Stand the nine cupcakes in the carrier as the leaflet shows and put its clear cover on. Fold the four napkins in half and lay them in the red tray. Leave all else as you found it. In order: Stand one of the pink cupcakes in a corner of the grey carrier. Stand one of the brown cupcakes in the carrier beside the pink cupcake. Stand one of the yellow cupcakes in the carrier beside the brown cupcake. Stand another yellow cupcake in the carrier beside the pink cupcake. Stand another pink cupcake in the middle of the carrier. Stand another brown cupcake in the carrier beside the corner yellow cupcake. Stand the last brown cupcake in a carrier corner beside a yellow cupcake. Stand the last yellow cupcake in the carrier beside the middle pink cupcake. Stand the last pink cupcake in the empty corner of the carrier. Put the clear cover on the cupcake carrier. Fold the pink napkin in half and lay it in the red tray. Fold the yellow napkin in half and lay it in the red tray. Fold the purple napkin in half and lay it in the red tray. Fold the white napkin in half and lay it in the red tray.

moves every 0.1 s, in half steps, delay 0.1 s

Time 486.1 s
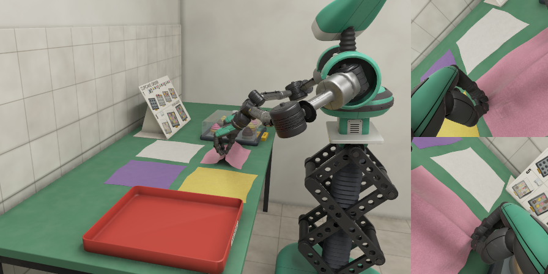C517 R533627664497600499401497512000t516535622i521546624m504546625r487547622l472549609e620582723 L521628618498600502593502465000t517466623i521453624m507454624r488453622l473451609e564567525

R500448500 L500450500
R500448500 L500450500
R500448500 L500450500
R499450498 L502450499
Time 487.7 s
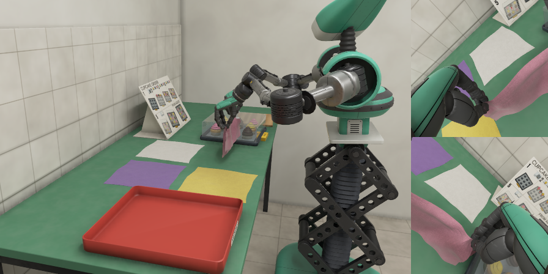C517 R533600664498600499401498512000t516535622i521546624m504546625r487547622l472549609e614573724 L521600618498600502593502465000t517466623i521453624m507454624r488453622l473451609e562557523

hold
hold
hold
hold
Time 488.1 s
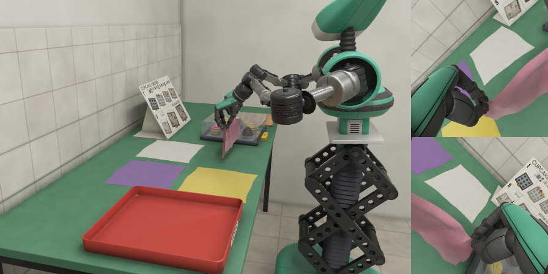C517 R533600664498600499401498512000t516535622i521546624m504546625r487547622l472549609e614573724 L521600618498600502593502465000t517466623i521453624m507454624r488453622l473451609e562557523

hold
hold
hold
hold
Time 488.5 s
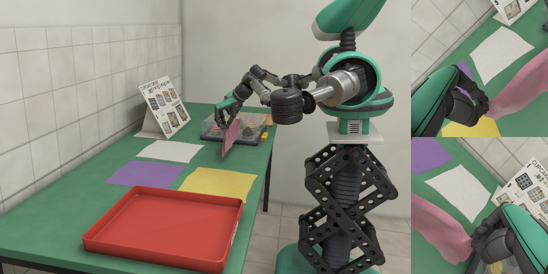C517 R533600664498600499401498512000t516535622i521546624m504546625r487547622l472549609e614573724 L521600618499600502593502465000t517466623i521453624m507454624r488453622l473451609e562557523

hold
hold
hold
hold
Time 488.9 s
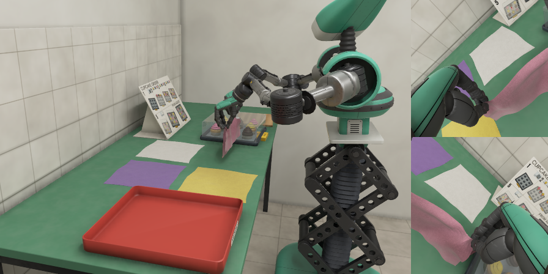C517 R533600664498600499401498512000t516535622i521546624m504546625r487547622l472549609e614573724 L521600618499600502593502465000t517466623i521453624m507454624r488453622l473451609e562557523

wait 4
R495488503 L496488500
R489478504 L489478502
R483466507 L482466501
R483464507 L480464502
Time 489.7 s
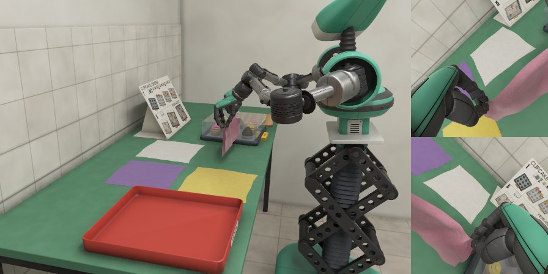C517 R532597664498600499401498512000t516535622i521546624m504546625r487547622l472549609e612572724 L519598618499600502594502465000t517466623i521453624m507454624r488453622l473451609e561556524

R483464507 L482464501
R487470505 L488472503e494484506
R492482502 L492480502
hold
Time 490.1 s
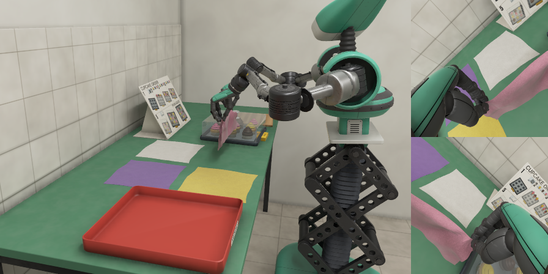C517 R529591666498600499401498512000t516535622i521546624m504546625r487547622l472549609e610570723 L516592619499600503593502465000t517466623i521453624m507454624r488453622l473451609e560554525

hold
hold
hold
B500502500
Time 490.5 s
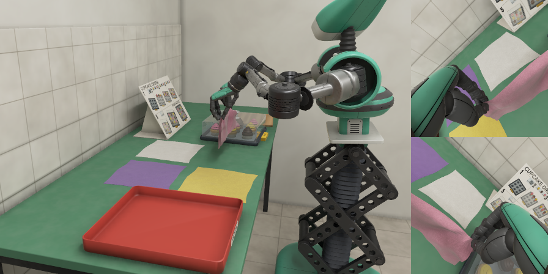C517 R528590666498600499401498512000t516535622i521546624m504546625r487547622l472549609e610570723 L516591619499600503593502465000t517466623i521453624m507454624r488453622l473451609e560553525

B500506500
B500512500
B500518500
L499500494 B500524500
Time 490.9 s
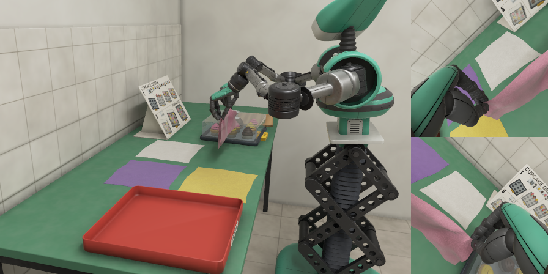C517 R528590664498600499401498512000t516535622i521546624m504546625r487547622l472549609e609570721 L515591618498600502593502465000t517466623i521453624m507454624r488453622l473451609e559553523

B500530500
B501536500
B501541500
B501545499
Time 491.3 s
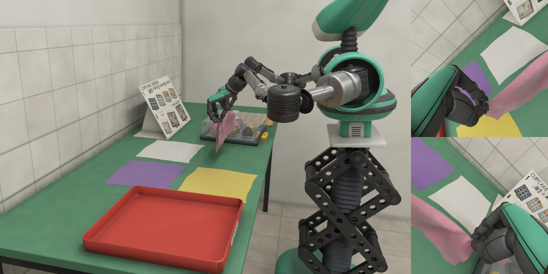C517 R525590653498600499401498512000t516535622i521546624m504546625r487547622l472549609e606570710 L512591606498600502594502465000t517466623i521453624m507454624r488453622l473451609e556553512

B500549499
B500554500
B500558500
B500561500
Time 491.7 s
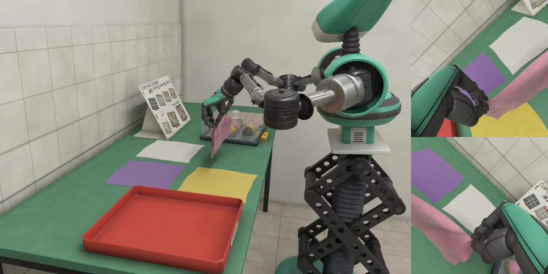C517 R520590634498600499401498513000t516535622i521546624m504546625r487547622l472549609e601570691 L507591588498600502593502464000t517466623i521453624m507454624r488453622l473451609e551553494

B501563500
B501566500
B501568499
B500569499
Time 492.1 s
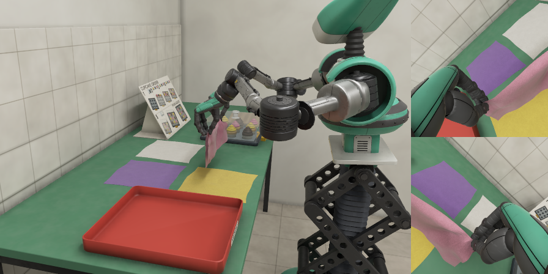C517 R512590607498600499401498513000t516535622i521546624m504546625r487547622l472549609e593570660 L499591560498600502593502464000t517466623i521453624m507454624r488453622l473451609e542553463

B500569500
B500570500
B501570500
B501569500
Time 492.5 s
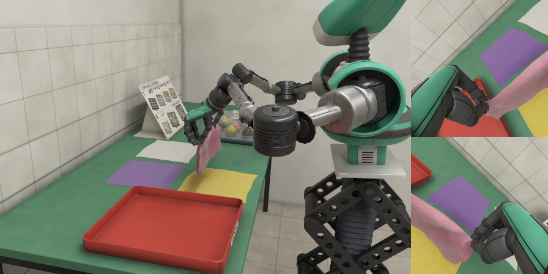C517 R506590583498600499401498513000t516535622i521546624m504546625r487547622l472549609e587570640 L493591536498600503593502464000t517466623i521453624m507454624r488453622l473451609e537553442

B501567500
B500565500
B501562499
B501559500
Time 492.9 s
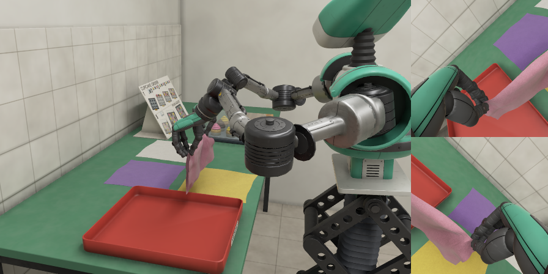C517 R498590557498600499401498513000t516535622i521546624m504546625r487547622l472549609e580570614 L486591510499600503593502464000t517466623i521453624m507454624r488453622l473451609e530553416

B501556500
B500553500
B500548499
B500543500
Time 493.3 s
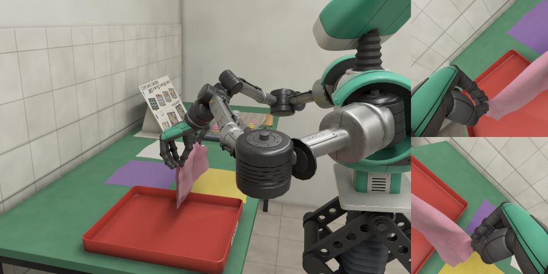C517 R492590535498600499401498513000t516535622i521546624m504546625r487547622l472549609e574570592 L479591488499600503593502464000t517466623i521453624m507454624r488453622l473451609e523553394

B500538500
B500533500
B500528499
B501522500
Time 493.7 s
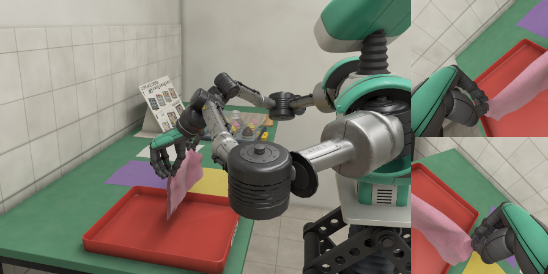C517 R488590519498600499401498513000t516535622i521546624m504546625r487547622l472549609e570570576 L476591473499600503593502464000t517466623i521453624m507454624r488453622l473451609e519553379

B501516500
B500510500
R500500504498500501500
hold
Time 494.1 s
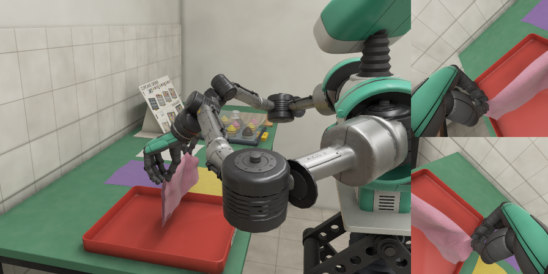C517 R486590512498600499401498513000t516535622i521546624m504546625r487547622l472549609e568570570 L473591466499600503593502464000t517466623i521453625m507454624r488453622l473451609e517553372

hold
hold
hold
L499500498
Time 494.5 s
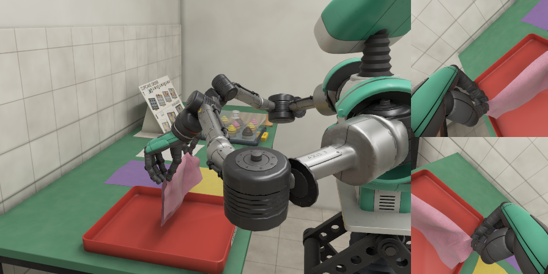C517 R486590513498600499401498513000t516535622i521546624m504546625r487547622l472549609e568570570 L474591466498600502593502464000t517466623i521453625m507454624r488453622l473451609e517553372

hold
hold
hold
hold
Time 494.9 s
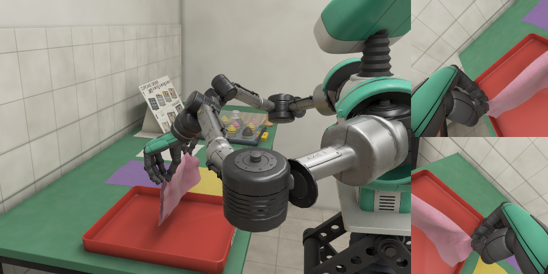C517 R486590513498600499401498513000t516535622i521546624m504546625r487547622l472549609e568570570 L474591466498600503593502464000t517466623i521453625m507454624r488453622l473451609e517553372

hold
hold
hold
hold
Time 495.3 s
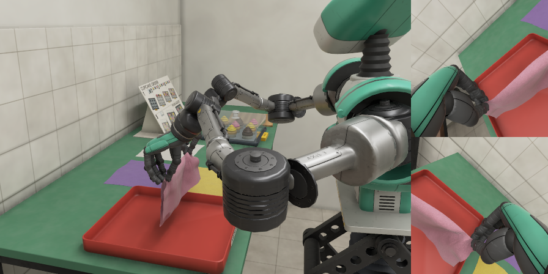C517 R486590513498600499401498513000t516535622i521546624m504546625r487547622l472549609e568570569 L473591466499600503593502464000t517466623i521453625m507454624r488453622l473451609e517553372

hold
hold
hold
hold
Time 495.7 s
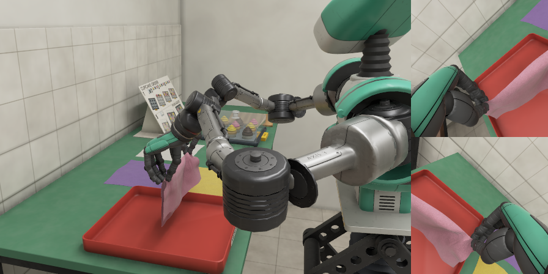C517 R486590513498600499401498513000t516535622i521546624m504546625r487547622l472549609e568570569 L474591466498600503593502464000t517466623i521453625m507454624r488453622l473451609e517553372

hold
hold
hold
hold
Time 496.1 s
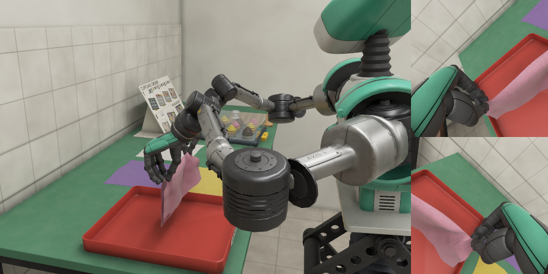C517 R486590513498600499401498513000t516535622i521546624m504546625r487547622l472549609e568570569 L474591466498600503593502464000t517466623i521453625m507454624r488453622l473451609e517553372

hold
hold
R494512501 L494510501
R488524503 L488524503
R480540505499500498500 L481540504499500498500
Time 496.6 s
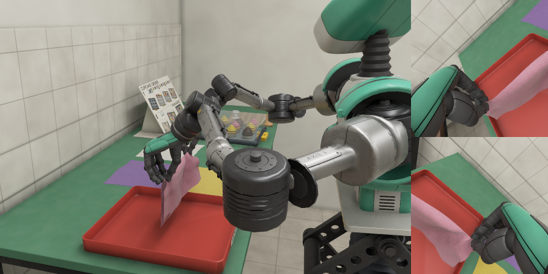C517 R486591513498600499401498513000t516535622i521546624m504546625r487547622l472549609e568570569 L473591466498600503593502464000t517466623i521453625m507454624r488453622l473451609e517553372

R475546505 L477546504
R473552504 L474550503499500498500
R473550504501500497500 L474550506
R475548505 L478548506499500498500
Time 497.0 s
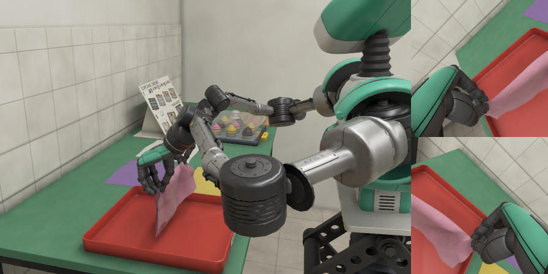C517 R481600514499600498401499513000t516535622i521546624m504546625r487547622l472549609e568573568 L469600467500600502593501464000t517466623i521453625m507454624r488453622l473451609e517557374

R480542505t504530486 L480542505
R484536505500500500500 L483534503501502497500
R486528504499500498500 L485528502
R488524503t504530485 L488524503499500498500
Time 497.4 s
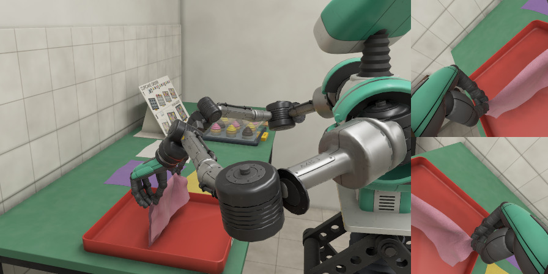C517 R477609514500600498401501513000t516536622i521546624m504546625r487547622l472549609e567576565 L465609468501600501593499464000t517466623i521453625m507454624r488453622l473451609e516560376

R488522503499500498500 L489524504
R489524504 L489522504499500498500
R489522504499500498500 L488522503e496502509
R489522504 L488522503501500497500e496500509
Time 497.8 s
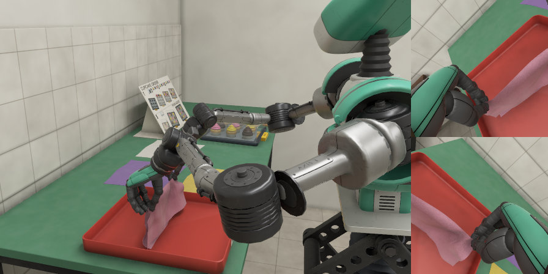C517 R474613515502600498401502513000t516536622i521546624m504546625r487547622l472549609e566577564 L462614468502600501593498463000t517466623i521453625m507454624r488453622l473451609e516562379

R486522504499500498500 L486522504
R484522505 L484520505501500497500
R481520504499500498500 L481522507
R478518506501500497500 L478520506498500497500
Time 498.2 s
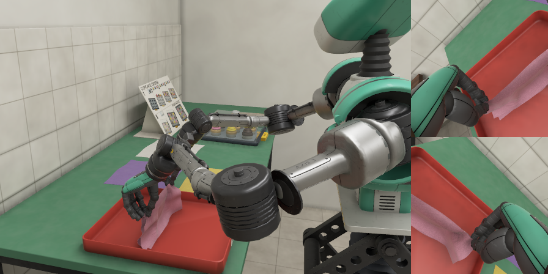C517 R471619516503600497401503512000t516536622i521546624m504546625r487547622l472549609e565578562 L459619469504600501593496464000t517466623i521453625m507454624r488453622l473451609e515563382

R475518505500500496500 L478520506
R476518507 L477518504498500497500
R478518506498500497500 L478518506501500497500
R478518506 L476518507501500497500
